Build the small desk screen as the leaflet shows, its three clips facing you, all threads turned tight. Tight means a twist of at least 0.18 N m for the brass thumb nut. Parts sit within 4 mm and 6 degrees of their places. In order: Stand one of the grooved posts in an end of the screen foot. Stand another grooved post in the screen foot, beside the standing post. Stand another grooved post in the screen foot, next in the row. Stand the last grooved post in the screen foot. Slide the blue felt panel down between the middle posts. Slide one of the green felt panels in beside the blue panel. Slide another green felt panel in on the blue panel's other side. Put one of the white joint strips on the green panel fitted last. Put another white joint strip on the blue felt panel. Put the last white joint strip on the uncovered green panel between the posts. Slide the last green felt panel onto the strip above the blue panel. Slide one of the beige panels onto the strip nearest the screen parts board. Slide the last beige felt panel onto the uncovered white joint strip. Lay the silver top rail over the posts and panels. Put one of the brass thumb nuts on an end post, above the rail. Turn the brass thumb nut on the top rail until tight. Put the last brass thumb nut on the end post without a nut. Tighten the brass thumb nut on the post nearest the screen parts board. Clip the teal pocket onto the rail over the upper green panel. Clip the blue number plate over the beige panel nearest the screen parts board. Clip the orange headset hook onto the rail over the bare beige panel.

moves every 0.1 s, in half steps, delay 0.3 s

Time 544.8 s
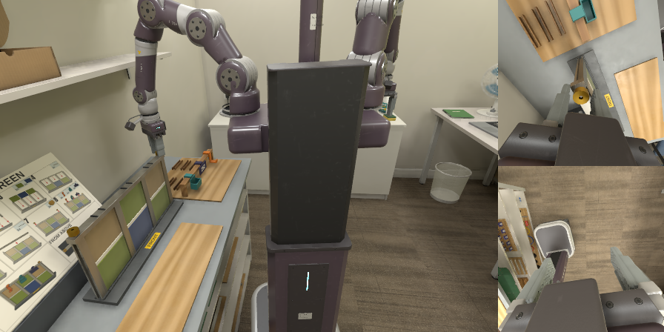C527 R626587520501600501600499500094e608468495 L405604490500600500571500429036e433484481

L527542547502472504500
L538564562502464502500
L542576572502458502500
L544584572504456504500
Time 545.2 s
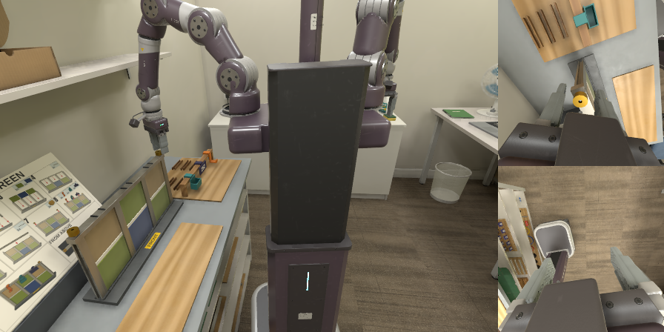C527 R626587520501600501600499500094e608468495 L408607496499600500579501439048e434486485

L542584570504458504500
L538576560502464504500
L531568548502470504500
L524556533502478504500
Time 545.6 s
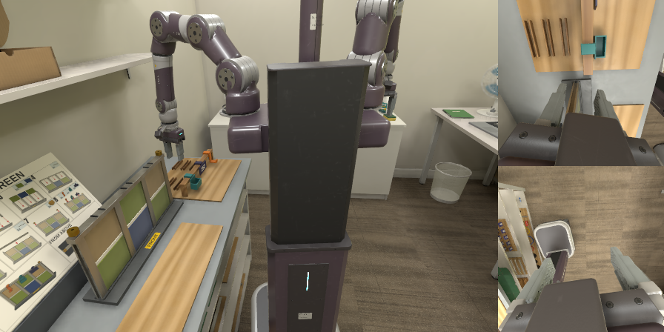C527 R626587520501600501600499500094e608468495 L416622509497600501592503462048e433496496

L511540515
L504524504
L500510498
hold
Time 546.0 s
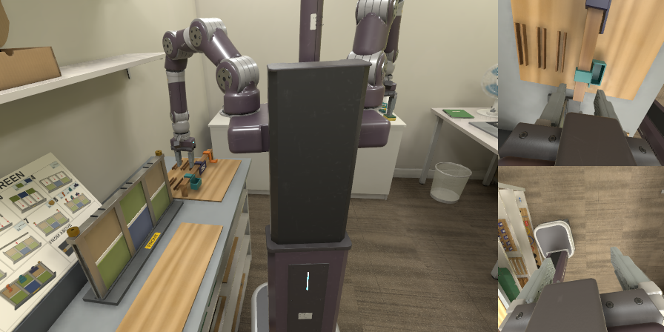C527 R626588520501600501600499500094e608468495 L421636518495600500598505481048e438512506

hold
hold
Re493506490 L502512502500498500497
L502526504500498500497
L500538504
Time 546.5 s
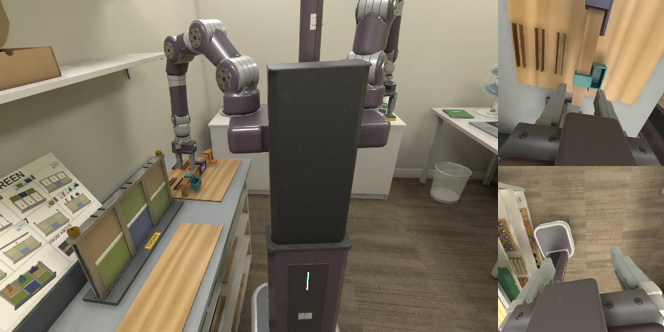C527 R626588520501600501600499500094e608468495 L421638518495600501598505481048e438513506

L498540504
L500536502
L500524500
L500510498502500500500
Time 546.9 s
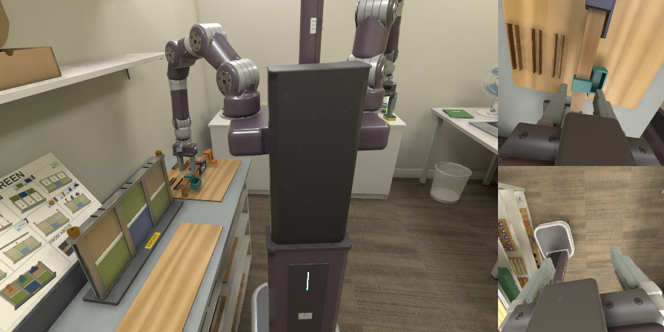C527 R626587520501600501600499500094e607469494 L421644520495600500598505482045e438521508

hold
hold
L500498500500500500480
hold
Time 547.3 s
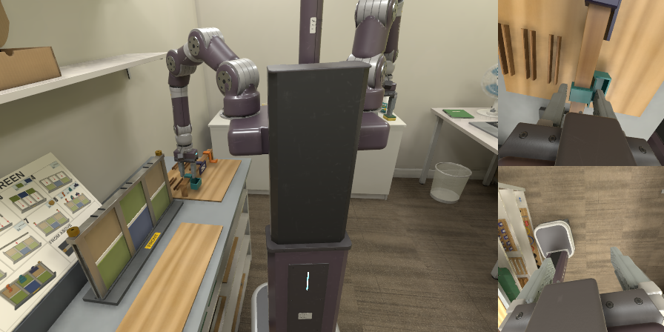C527 R626588520501600500600499500094e607469494 L421649520495600501598505482045e437524508

L502498498
hold
hold
hold
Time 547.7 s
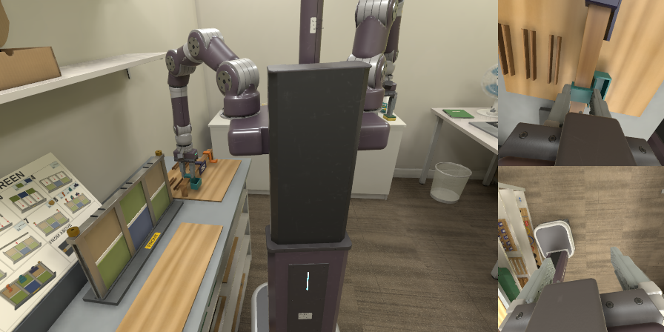C527 R626588520501600500600499500094e607469494 L421649520495600501598505482034e437524508

L502478498
L502456496
L501424490502500500500
L501402480502500498500
L504396458502500496500
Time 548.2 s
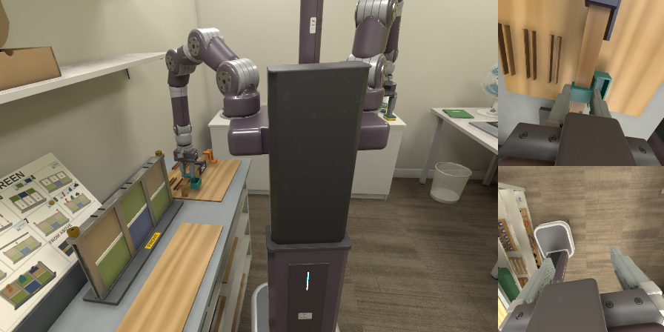C527 R626588520501600500600499500094e607469494 L421647520495600501598505482034e437523508

L504402434
L503418406
L502434388498498498500
L499446372
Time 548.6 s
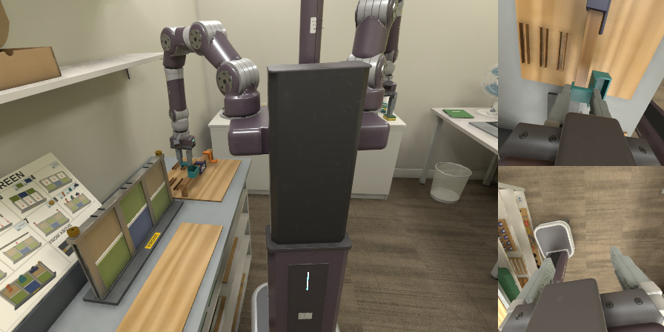C527 R626588520501600500600499500094e607469494 L421629516496600503598505482034e436504504

L492454368496498496500e496454396
L482456369e502460392
L473454371e508464391
L463454374498498498500e510468399
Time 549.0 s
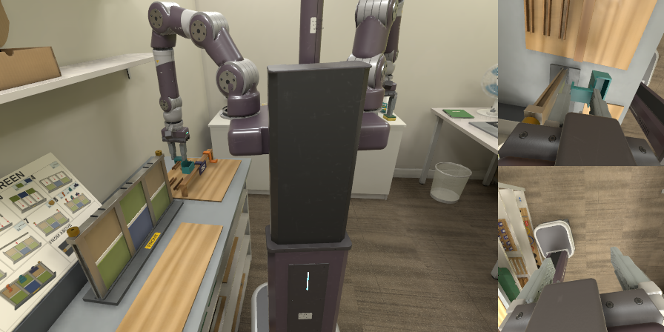C527 R626588520501600500600499500094e607469493 L422613490496600502598504482034e435487482

L455456372
L449458377498500496500
L443462383
L442472393498498498500
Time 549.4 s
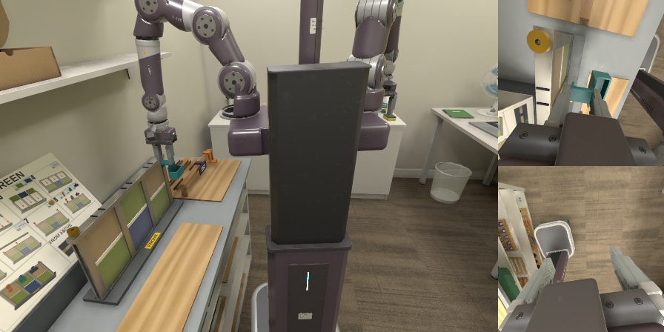C527 R626587520501600501600499500094e607469494 L415604464498600501599502484034e437480461

L446484403
L460502430
L478516459
L491514484498500500500
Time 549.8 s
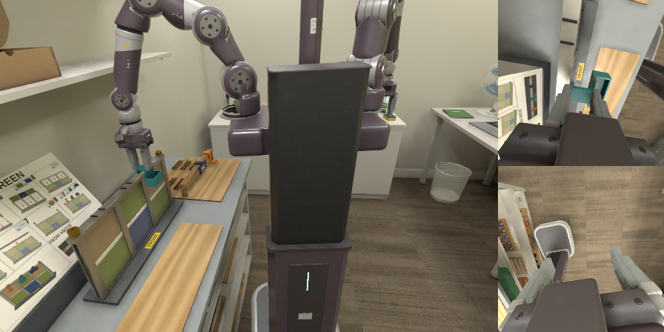C527 R626587520501600501600499500094e607469494 L404597441500600501599500484034e436480447

hold
hold
hold
hold
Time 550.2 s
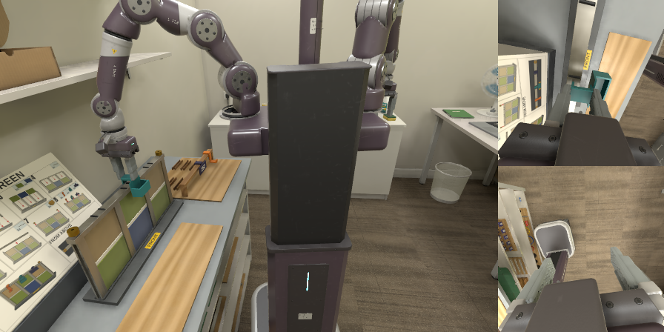C527 R626587520501600501600499500094e607469493 L399599433500600501599500484034e434483444

hold
hold
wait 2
L488506505
L476516507
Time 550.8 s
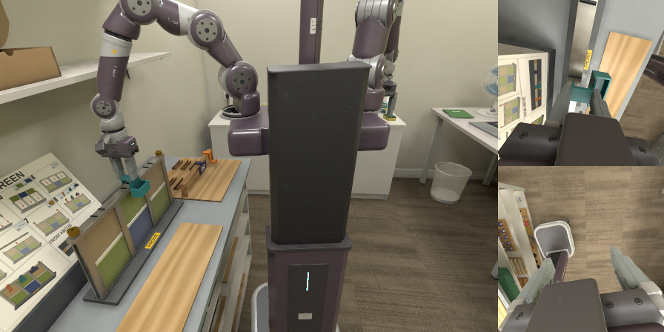C527 R626587520501600501600499500094e607469493 L399599433500600500599500484034e434483444

L482520505
L492518502
L500510500
hold
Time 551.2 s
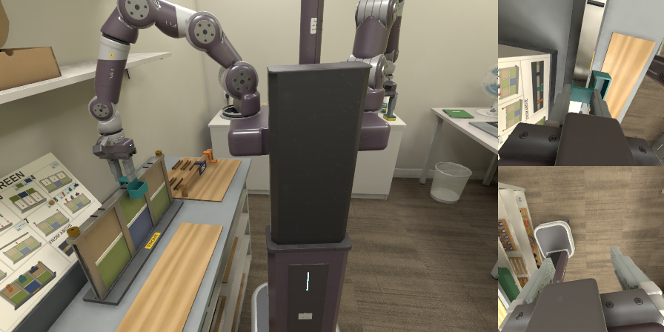C527 R626587520501600501600499500094e607469493 L396602434501600500599500484034e431486444

hold
hold
L500506500
L500512500
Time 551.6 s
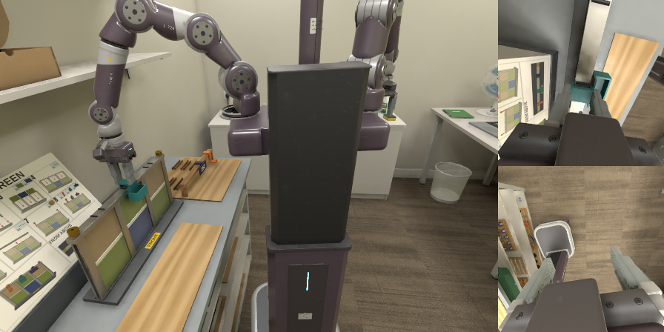C527 R626587520501600501600499500094e607469493 L396604434500600500599500484034e430487444

L502516500
L502514500
L502508502
hold
